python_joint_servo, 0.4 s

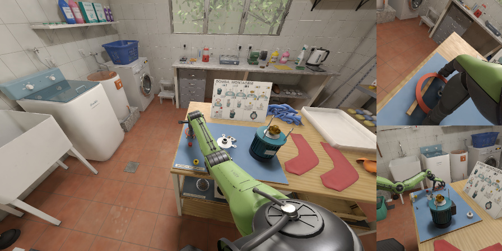R joints 44 17 54 -64 20, 696 -360 28, 0 0 -100, 88 -48 0, 96, tips 16 -12 123, 23 102 126, 6 106 125, -10 40 66. Torso joints 696. Base. Head -27 41. Camera 125 -39 640, 67 -35 -65, -46 -89 0
arm.servo_j([0.773, 0.295, 0.940, -1.122, 0.356])
arm.gripper.move(0.096)
arm.move_thumb(0.016, -0.012, 0.123)
arm.move_index(0.023, 0.102, 0.126)
arm.move_middle(0.006, 0.106, 0.125)
arm.move_ring(-0.010, 0.040, 0.066)
torso.move(0.696)
base.move(0.000, 0.000, 0.000)
head.move(-0.477, 0.710)

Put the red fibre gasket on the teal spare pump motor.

arm.servo_j([0.774, 0.295, 0.936, -1.119, 0.356])
arm.gripper.move(0.084)
arm.move_thumb(0.015, -0.003, 0.125)
arm.move_index(0.023, 0.099, 0.125)
arm.move_middle(0.007, 0.094, 0.125)
arm.move_ring(-0.010, 0.040, 0.065)
base.move(0.000, 0.000, 0.001)
